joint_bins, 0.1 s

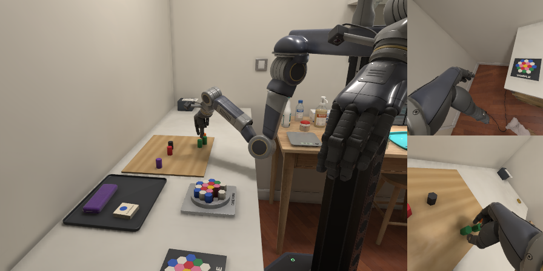R joints 18 22 51 108 -37 -87 26, 212 -582 78, 0 0 -100, -30 -95 0, 17, tips 15 24 125, 15 69 126, 7 43 74, -10 40 66, -21 40 59. L joints 44 87 -52 89 62 -98 33, 559 240 353, 0 0 -100, -100 0 0, 96, tips 15 12 123, 21 -106 124, 4 -106 125, -13 -107 122, -28 -104 102. Torso joints 602. Base. Camera 957 401 522, -58 -74 -34, -79 62 -1

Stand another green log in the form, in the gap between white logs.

128 126 129 127 129 130 129 44 128 128 128 128 129 128 128 128 128 128 128 128 128 128 128 128 128 128 128 128 128 128 255 128 128 128 128 128 128 128 128 128 128 128 128 128 128 128 128 128 128 128
